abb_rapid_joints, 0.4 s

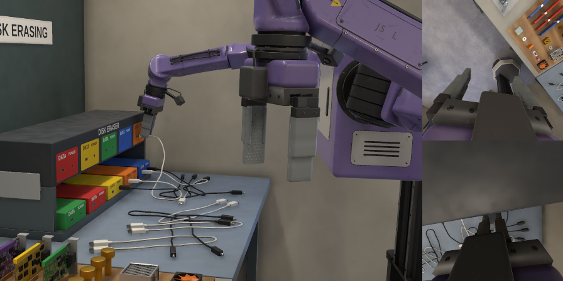R joints 114 56 43 52 -39 -77 16, 599 -576 1029, 23 -3 -97, -13 -99 0, 16. L joints 104 118 105 121 -10 -160 104, 251 523 1161, 1 0 -100, 48 -88 1, 94. Torso joints 815. Base. Camera 292 1198 1292, 5 -99 -16, -100 -6 2
T_ROB_R: MoveAbsJ [113.5,55.7,43.0,51.5,-39.4,-77.0,16.2], vmax, fine, tool0;
T_ROB_R: g_MoveTo 15.9;
T_ROB_L: MoveAbsJ [104.0,117.8,105.5,121.0,-9.7,-160.4,104.4], vmax, fine, tool0;
T_ROB_L: g_MoveTo 94.0;
Set_torso [815.4];
Set_base [0.0,0.0,0.0];

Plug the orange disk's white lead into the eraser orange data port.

T_ROB_R: MoveAbsJ [113.3,55.4,42.6,51.1,-39.1,-76.8,15.9], vmax, fine, tool0;
T_ROB_R: g_MoveTo 0.0;
T_ROB_L: MoveAbsJ [103.9,117.5,105.4,120.9,-9.8,-160.4,104.6], vmax, fine, tool0;
Set_base [0.1,0.0,0.0];
